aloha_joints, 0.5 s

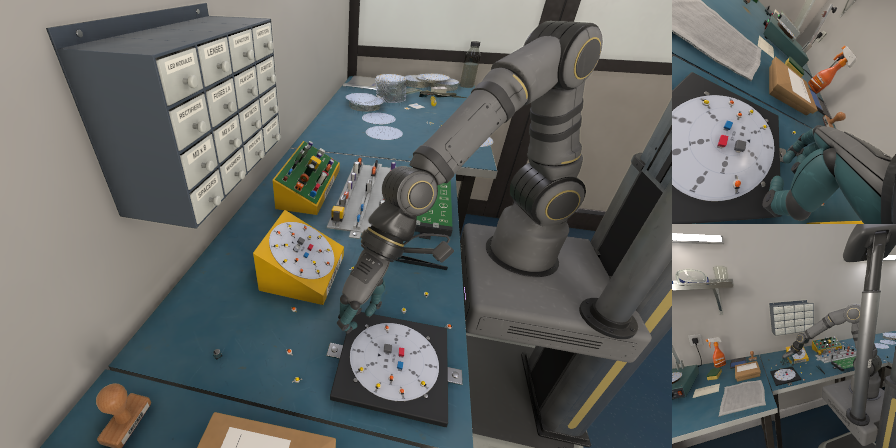R joints -21 11 22 117 18 19 -31, 367 324 33, -1 -1 -100, 54 84 -1, 12, tips 15 22 90, 14 57 92, 5 36 62. Torso joints 367. Base. Camera 325 704 488, 18 -80 -58, -97 -22 1
[-0.362, 0.185, 0.379, 2.036, 0.308, 0.338, -0.544, 0.15, 0.015, 0.022, 0.090, 0.014, 0.057, 0.092, 0.005, 0.036, 0.062, 0.367, 0.000, 0.000, 0.000]

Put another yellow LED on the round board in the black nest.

[0.109, 0.248, 0.537, 1.994, 0.676, 0.697, -1.507, 0.16, 0.015, 0.022, 0.091, 0.014, 0.057, 0.092, 0.005, 0.036, 0.062, 0.367, 0.000, 0.000, 0.000]
